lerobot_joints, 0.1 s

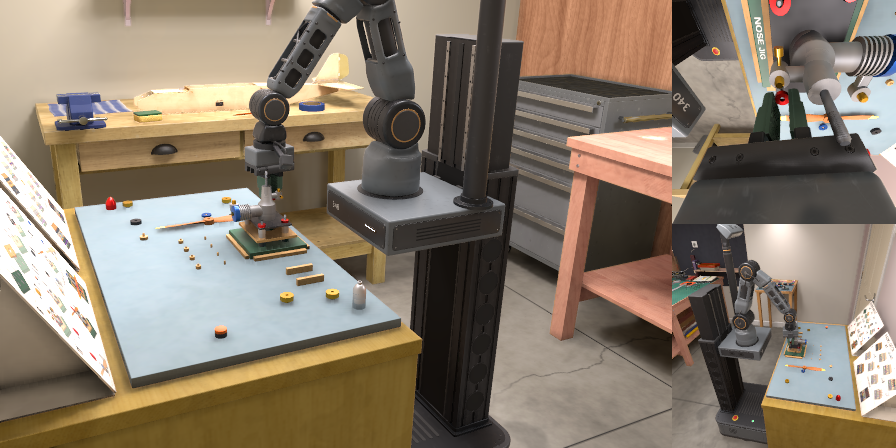R joints 1 8 137 0 35 79, 366 -7 118, 0 0 -100, 99 16 0, 14. Torso joints 532. Base. Camera 852 1285 550, -42 -84 -34, -90 44 2
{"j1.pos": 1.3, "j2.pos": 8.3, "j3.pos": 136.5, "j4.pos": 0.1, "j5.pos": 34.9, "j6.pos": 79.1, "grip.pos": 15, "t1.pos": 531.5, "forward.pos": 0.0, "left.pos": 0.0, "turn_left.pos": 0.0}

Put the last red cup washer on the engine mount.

{"j1.pos": 1.3, "j2.pos": 8.8, "j3.pos": 136.6, "j4.pos": 0.1, "j5.pos": 34.2, "j6.pos": 79.0, "grip.pos": 0, "t1.pos": 531.6, "forward.pos": 0.1, "left.pos": 0.0, "turn_left.pos": 0.0}
